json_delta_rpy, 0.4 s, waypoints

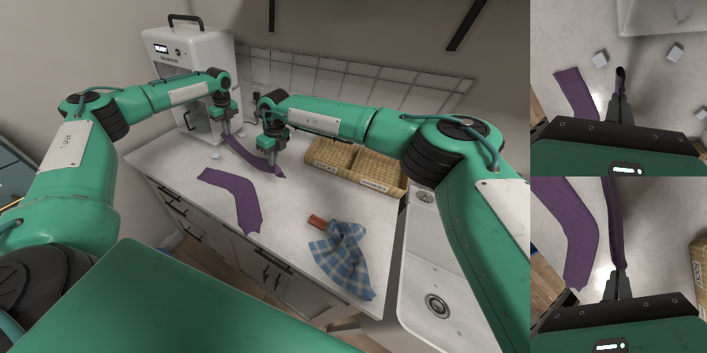R 596 192 142, 0 0 -100, 91 -41 0, 4. L 706 443 143, 1 0 -100, 91 -41 1, 3. Base. Head 22 46. Camera 132 34 576, 64 26 -72, 37 -93 0

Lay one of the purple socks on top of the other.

{"right": {"position": {"x": -91.1, "y": -1.9, "z": -29.4}, "rotation": {"roll": -1.4, "pitch": -2.6, "yaw": -2.9}, "grip": 0.05}, "left": {"position": {"x": -79.0, "y": -7.3, "z": -29.4}, "rotation": {"roll": -1.3, "pitch": -2.6, "yaw": -2.9}, "grip": 0.00}, "base": {"forward": 0.0, "left": -0.1, "turn_left": 0.0}, "head": {"pan": -0.1, "tilt": 0.0}}
